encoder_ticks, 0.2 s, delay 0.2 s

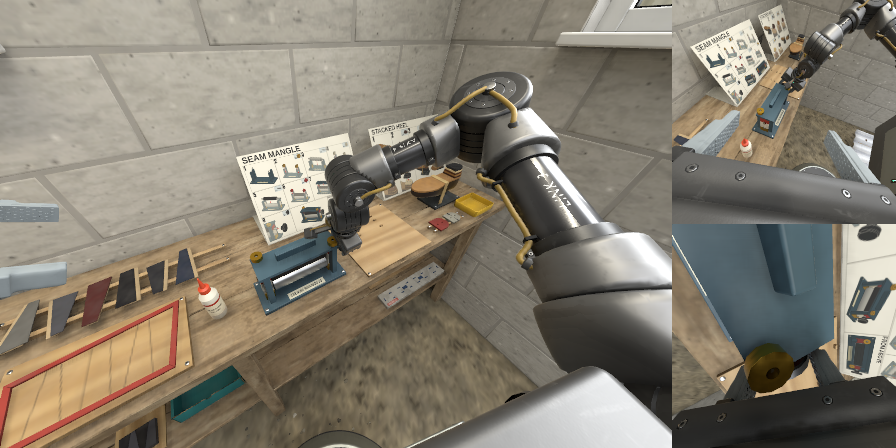R joints 111 19 -121 111 -65 -17 -102, 578 -174 907, 45 -7 -89, 87 23 43, 56. L joints 168 73 -126 141 -34 23 -56, 375 210 1217, 42 -75 -51, -88 -47 -3, 110. Torso joints 672. Base. Head -17 40. Camera 132 -26 1377, 73 -22 -65, -29 -96 0
3314,2260,670,3316,1311,1859,887,56,3956,2874,610,3658,1663,2307,1414,110,672,0,0,2048,1855,2506

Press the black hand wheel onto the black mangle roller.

3314,2242,679,3315,1309,1866,901,46,3960,2884,609,3657,1656,2314,1409,110,671,0,0,2048,1853,2507
